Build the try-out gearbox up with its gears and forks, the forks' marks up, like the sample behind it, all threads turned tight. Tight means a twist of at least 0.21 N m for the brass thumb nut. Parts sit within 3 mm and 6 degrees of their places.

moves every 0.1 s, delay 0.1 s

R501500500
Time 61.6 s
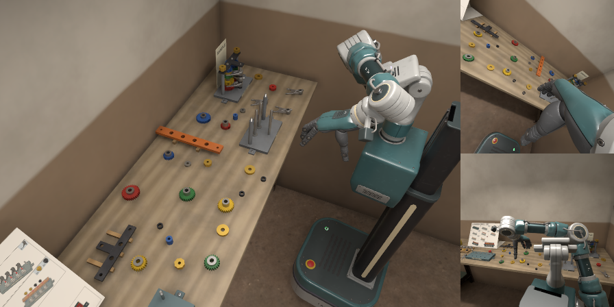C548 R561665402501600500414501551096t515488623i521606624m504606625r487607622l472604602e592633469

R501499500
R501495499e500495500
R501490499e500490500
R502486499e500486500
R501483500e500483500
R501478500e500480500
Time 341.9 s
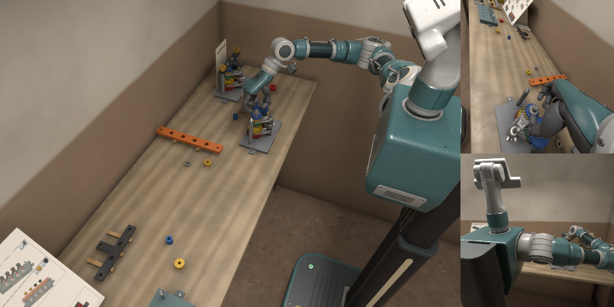C548 R522698479509598482407501463029t518518616i516580620m506544589r490540566l479539559e621657505

Rt499482501i506510500m502544518
Rt497492499i504504499m502525502
Rt498496499m500511499
Rm500507499
hold
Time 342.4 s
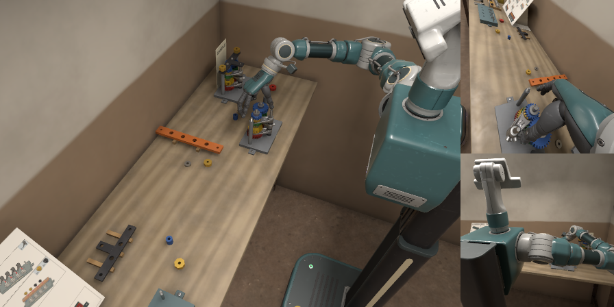C548 R522698479509598482407501462096t515489623i523605625m506603626r490540566l479539559e621657505

R501492499t500505501i500494501m500493500
R501481499t500511501i500488501m500488500
R492475495501496501500t499512501i500488500m500488500
R476477489503490502500t499513500i501489500m500488500
R460490483504484503500t500512500i501489500m500488500
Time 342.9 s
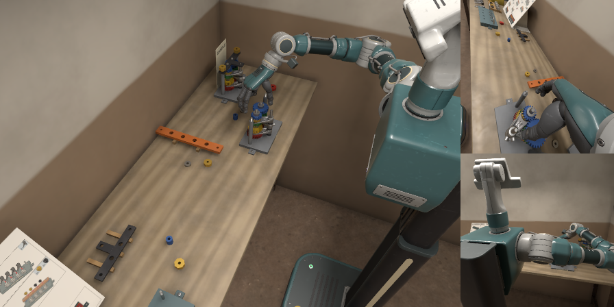C548 R522691478508598483408501461081t515498624i523594625m506595625r490540566l479539559e619656505

R450508480504481504500t500512500i500488500m500488500
R447520478504479505500t500512500i500488500m500488500
R447523478504478506500t500511500i500488500m500488500
R447523478503478507500t500510500i500495500m500495500
R447523478503479508500t500502500i500496500m500495500
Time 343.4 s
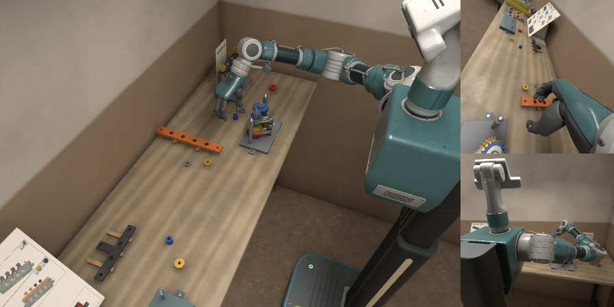C548 R496696469505599491427498432044t515516624i524575626m506576625r490540566l479539559e588666498

R448524479503479507500t500503500m500498500
R450524481502480507500i500497500
R458523483501483506500t501509498i499494499m500495498r500501498l500501499
R468522487501487505500t500501500i500499500m500499500r499500500l500501500
R480519492501492504500i500502500m500501500l500500501
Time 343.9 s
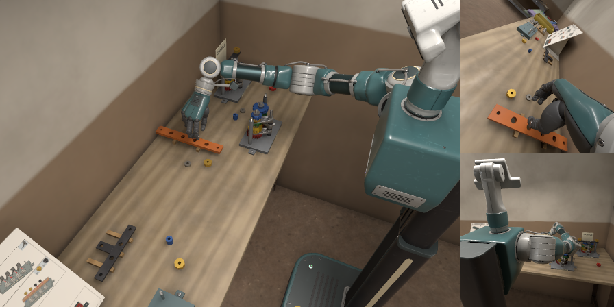C548 R469708459497600494457493410032t515523624i524570625m506571625r490540566l479539559e559666479

R492514497501496502500r500500501
R499509499
hold
hold
hold
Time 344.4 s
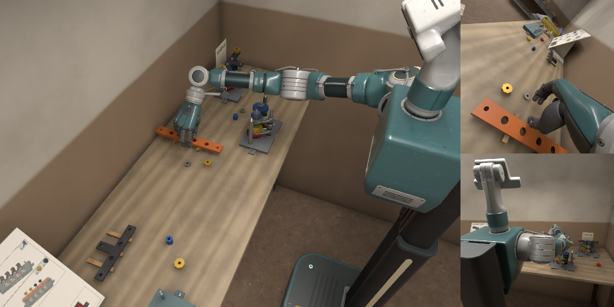C548 R464715457494600494464492407034t515522624i524572625m506572625r490540566l478539560e552665472

B500502500
B501509500
B503518500
B504529500
B505538500
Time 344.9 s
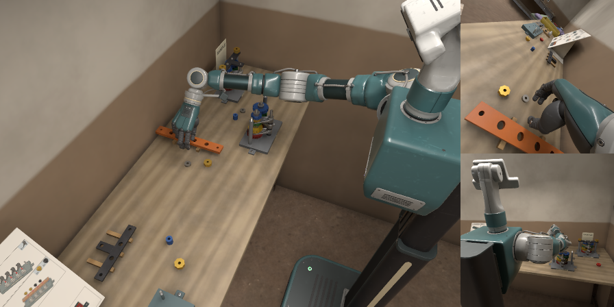C548 R462715454494600494464492407034t515522624i524572625m506572625r490540566l478539560e550665469

B506547500
B507554500
B508560500
B508564500
B509567500
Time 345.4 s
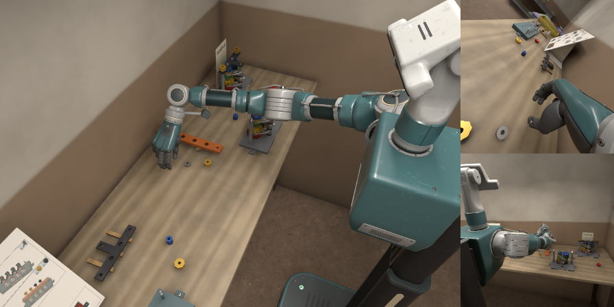C548 R447715430494600494464492407034t515522624i524572625m506572625r490540566l478539560e537665447

B509570500
B510571500
B509570500
B509567500
B508564500
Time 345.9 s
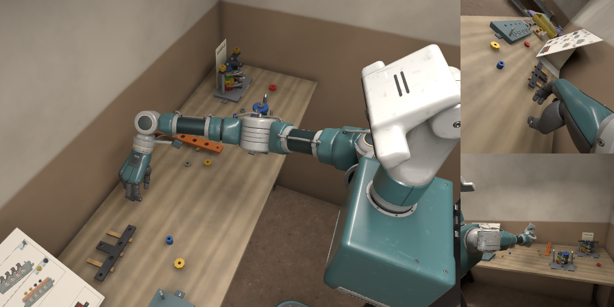C548 R428715398494600494464492407034t515522624i524572625m506572625r490540566l478539560e518665416

B508559499
B507553499
B506546500
B505538500
B504529500
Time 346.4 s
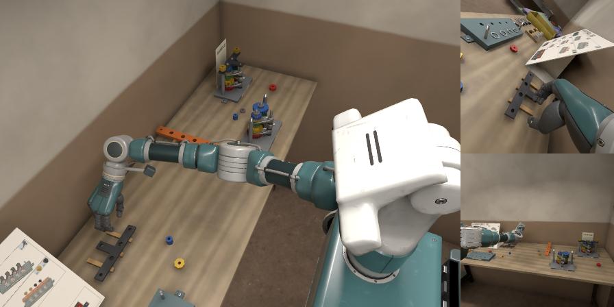C548 R414715373494600494464492407034t515522624i524572625m506572625r490540566l478539560e503665390

B502519500
B501509500
hold
hold
hold
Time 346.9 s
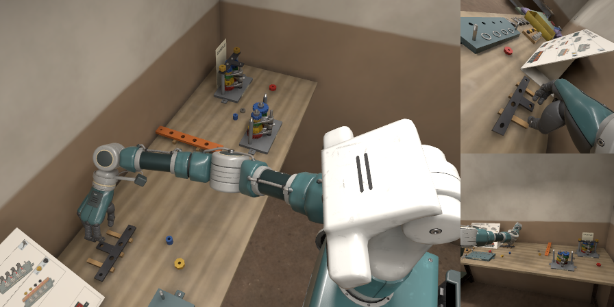C548 R410715368494600494464492407034t515522624i524572625m506572625r490540566l478539560e499665382

hold
hold
R501499498 B500500500
hold
hold
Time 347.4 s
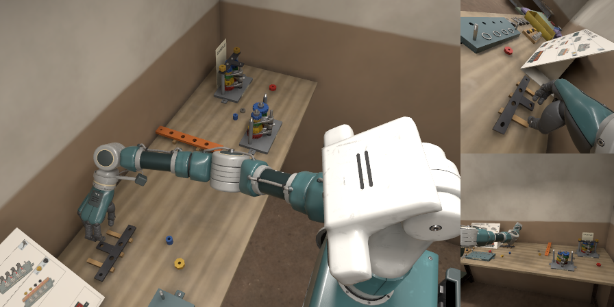C548 R410715368494600494464492407034t515522624i524572625m506572625r490540566l478539560e499665382

hold
hold
R500507490
R500515482500499500500
R500522479500498500500
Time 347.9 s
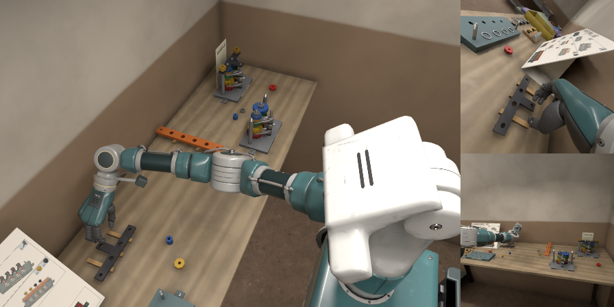C548 R410717366494600494464492407034t515522624i524572625m506572625r490540566l478539560e499666382

R500522483
R501519490
R501513496
R501506499
hold
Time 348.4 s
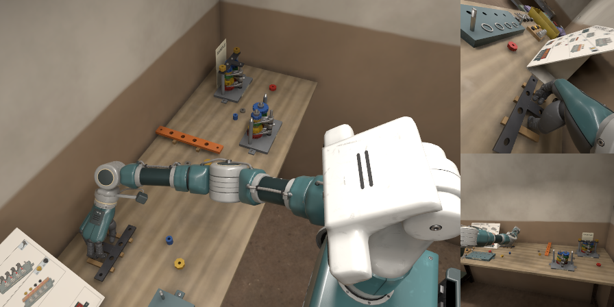C548 R410727361494600494466492406034t515522624i524572625m506572625r490540566l478539560e498670378

hold
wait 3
R501501499500499500500
R501503499
R501505499
R501505499
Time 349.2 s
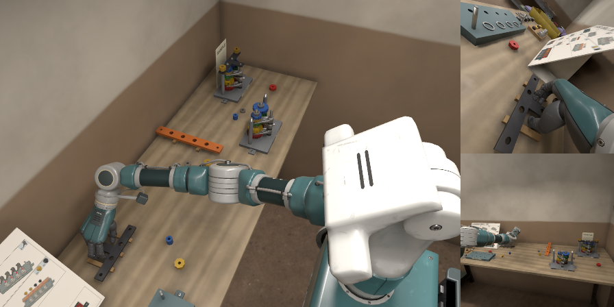C548 R410728361494600494466492406034t515522624i524572625m506572625r490540566l478539560e497670377

R501499499
hold
hold
hold
R502499498
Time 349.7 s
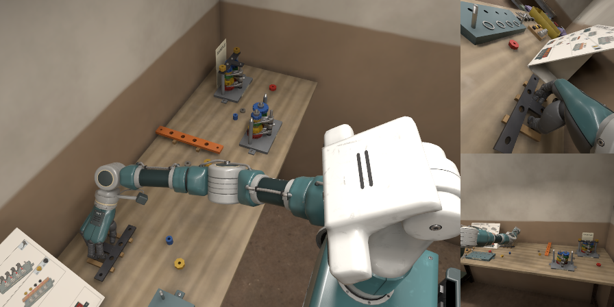C548 R410728361494600494466492406034t515522624i524572625m506572625r490540566l478539560e497670376

hold
hold
R502498498
R503496498
R503496498
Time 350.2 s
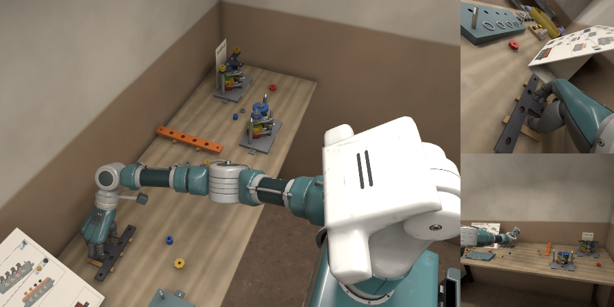C548 R410728361494600494466492406034t515522624i524572625m506572625r490540566l478539560e497670377

Rt500502500i500499500
Rt500506500i500495500m500496500
R501499499
Rt500505500i500495500m500496500
Rt500504500i500495500m500496500
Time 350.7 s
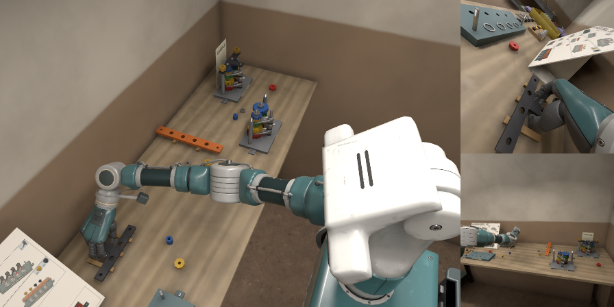C548 R410727360494600494466492406025t515528624i524568625m506568625r490540566l478539560e498671377

Rt500504500i500500499m500496500
Rt500499500i500501500m500495500
Rt500507498i499495499m500497499r500500499l500500499
Rt502519493i499488497m500492496r500500497l501500497
Rt503530488i498484495m499487494
Rt503530488i498484495m499487494r500500497l501501497
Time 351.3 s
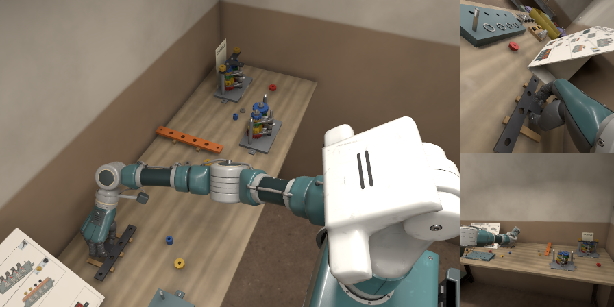C548 R410727361494600494466492406020t515530624i524565625m506565625r490540565l479539559e498671378

Rm499486494r500500497l501500497
Rr500500497l500500498
Rr500500497l500500498
Rr500500497l500500498
hold
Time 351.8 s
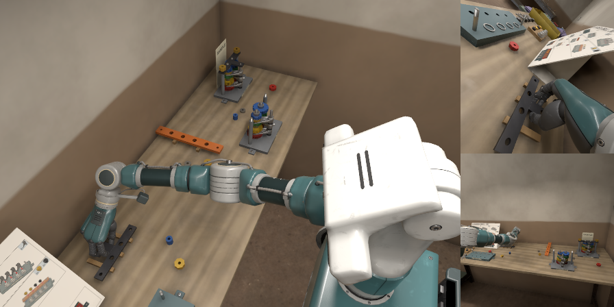C548 R411727361494600494466492406018t515531624i524565625m506565625r490540560l479539555e498671378

Rr500501498l500501498
hold
R502490500500501500500
R504478502500503500500r499501499l500501499
R511474513500511500500
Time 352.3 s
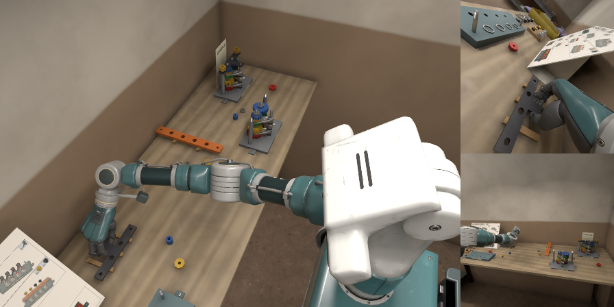C548 R411725361494600494465492406018t515531624i524565625m506564625r490541558l479541552e498671378

R520475525499520499500
R527480535499527499500m500487495r500501499l500501499
R528481537499529499500
R528483536499529499500
R527482536498529499500e545496528
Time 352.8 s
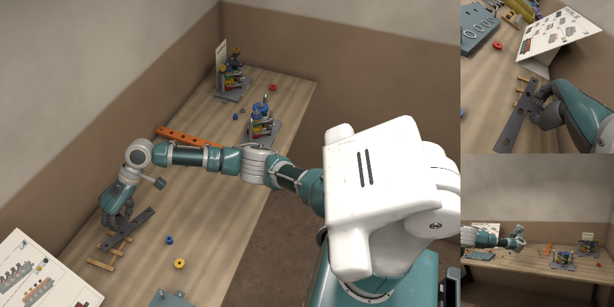C548 R422714377493600496431493428018t515531624i524564625m506564624r490542556l478542551e518674395

R528483536498530499500
R528483537498530500500
R528483537498530500500
R528483537498530499500
R528483536498530499500
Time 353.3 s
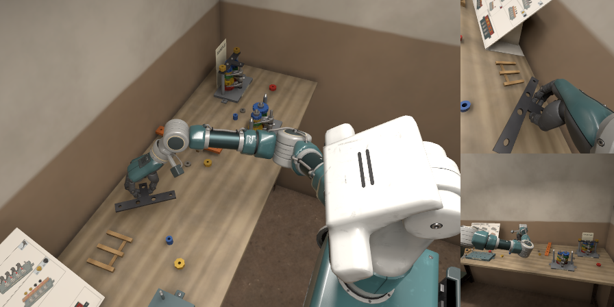C548 R436706397492600497404492474018t515531624i524564625m506564625r490542556l478542551e542671407

R528483536498529500500
R528483537498529500500
R528483537498530500500
R527483537499530500500
R527483537499530500500
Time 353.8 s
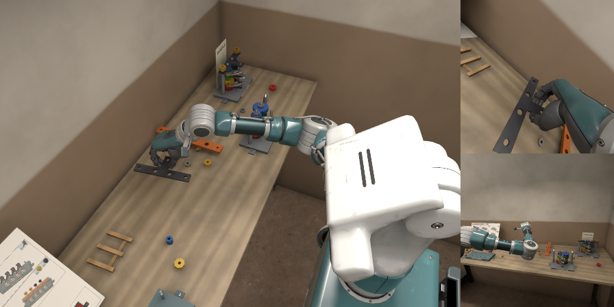C548 R450698417491600499404492528018t515531624i524564625m506564625r490542556l478542551e559665413

R528483537498530500500
R528483536498530501500
R528483536499530501500
R528483537499529501500
R527483537499529501500e507490502
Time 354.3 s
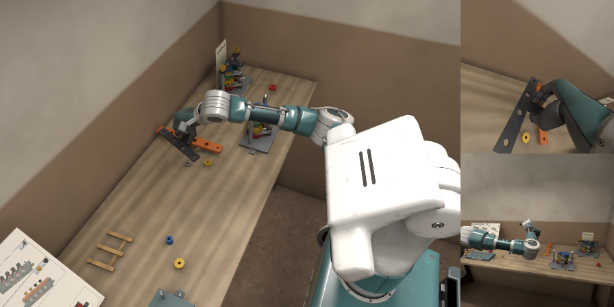C548 R465690438491600502433492574018t515531624i524564625m506564625r490542556l478542551e568659414

R527483537499530501500e503491502
R527483536499530501500e499493502
R528483537499530501500
R528482537500530501500
R528483536500529501500
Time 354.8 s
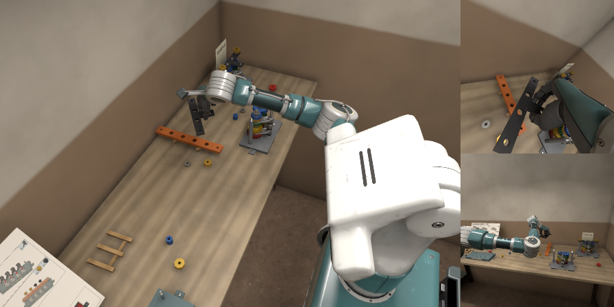C548 R479682458491599505481493598018t515531624i524564625m506564625r490542556l478542551e569654416

R527483535500529501500
R525484534500528501500t504529488i497484494r500501500
R522486529500524501500
R518488523501519501500
R513491516501514500500
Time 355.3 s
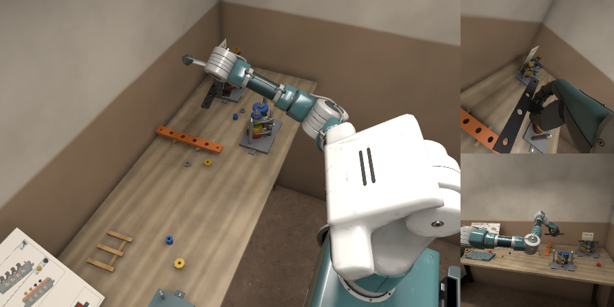C548 R492675477493599509529493596018t515531624i523564625m506564624r490543556l478542551e562654416

R508493509501509500500
R504496503500504500500
R502497500
hold
hold
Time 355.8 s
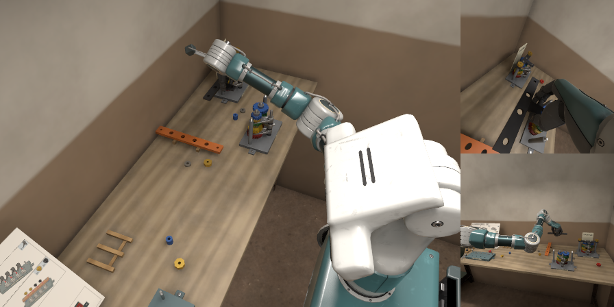C548 R495673481494599510540493592018t515531624i523564625m506564624r490543556l478542551e559653416

R501498498501500501500 B498499500
B490496500
B477491500
B463486500
B452482500
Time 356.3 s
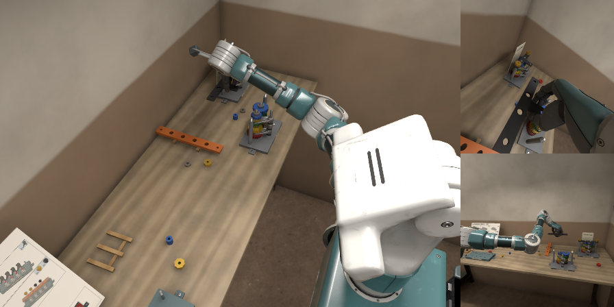C548 R500673481494599511539492592018t515531624i523564625m506564624r490543556l478542551e564653416

B445479500
B443478500
B446479501
B453482501
B464486501
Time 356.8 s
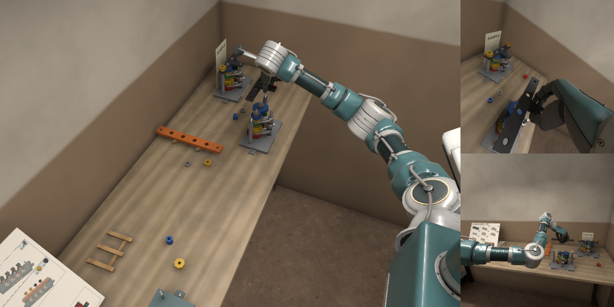C548 R532673480493599511539493592018t515531624i523564625m506564624r490543556l478542551e593653415

B478491500
hold
hold
hold
hold
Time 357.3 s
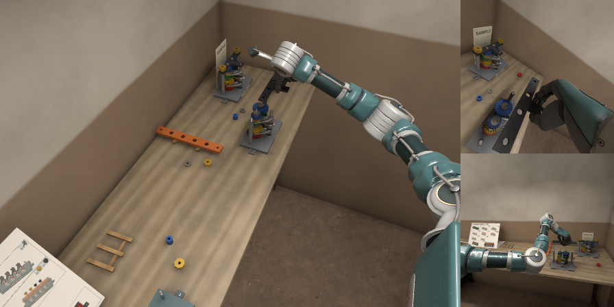C548 R539673479493599511539493592018t515531624i523564625m506564624r490543556l478542551e603653415

hold
hold
Rm499488496
hold
hold
